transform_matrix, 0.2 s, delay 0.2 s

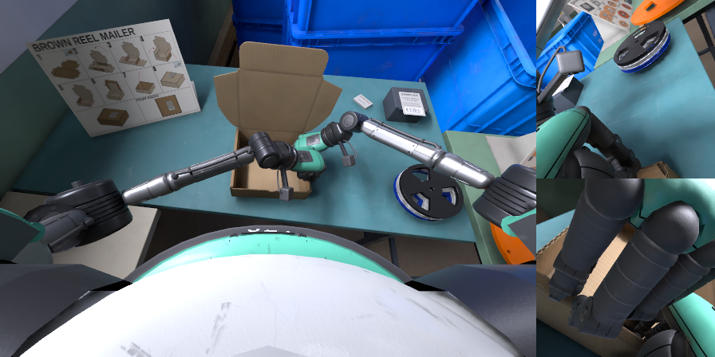R 414 -114 29, 0 1 -100, 4 100 1, 15, tips 15 31 124, 21 60 125, 4 61 124, -13 63 121, -28 59 109. L 331 -123 88, 4 -15 -99, -24 96 -15, 0, tips 14 -45 122, 21 -50 126, 4 -56 125, -13 -47 121, -28 -48 109. Base. Head 0 63. Camera 67 1 626, 44 0 -90, 0 -100 0
right matrix: -0.999 0.039 -0.002 0.414 0.039 0.999 0.009 -0.114 0.002 0.009 -1.000 0.029; gripper: 0.015; thumb: 0.015 0.031 0.124; index: 0.021 0.060 0.125; middle: 0.004 0.061 0.124; ring: -0.013 0.063 0.121; little: -0.028 0.059 0.109
left matrix: -0.969 -0.243 0.041 0.331 -0.247 0.958 -0.148 -0.123 -0.003 -0.154 -0.988 0.088; gripper: 0.000; thumb: 0.014 -0.045 0.122; index: 0.021 -0.050 0.126; middle: 0.004 -0.056 0.125; ring: -0.013 -0.047 0.121; little: -0.028 -0.048 0.109
base: 0.000 0.000 0.000
head: 0.001 1.101

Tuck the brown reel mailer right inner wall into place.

right matrix: -0.999 0.037 -0.005 0.415 0.037 0.999 0.011 -0.112 0.005 0.011 -1.000 0.026; gripper: 0.000; thumb: 0.021 0.068 0.106; index: 0.020 0.039 0.116; middle: 0.004 0.051 0.121; ring: -0.012 0.058 0.120; little: -0.027 0.056 0.108
left matrix: -0.968 -0.248 0.033 0.333 -0.250 0.959 -0.133 -0.119 0.002 -0.137 -0.991 0.104; thumb: 0.016 -0.046 0.122; index: 0.021 -0.045 0.124; middle: 0.004 -0.053 0.125; ring: -0.013 -0.049 0.121; little: -0.028 -0.050 0.109
